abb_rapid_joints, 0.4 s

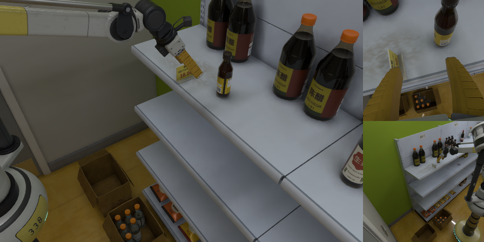R joints -42 25 107 -1 57 2, 573 488 1372, 41 36 -84, 65 -76 -1, 84. Torso joints 353. Camera 697 -390 1946, -13 72 -68, 98 18 0
MoveAbsJ [-42.3,25.0,106.8,-0.9,57.1,2.4], vmax, fine, tool0;
g_MoveTo 84.5;
Set_torso [353.2];

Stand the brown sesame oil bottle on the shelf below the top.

MoveAbsJ [-37.4,23.6,108.5,0.0,51.5,0.2], vmax, fine, tool0;
g_MoveTo 84.3;
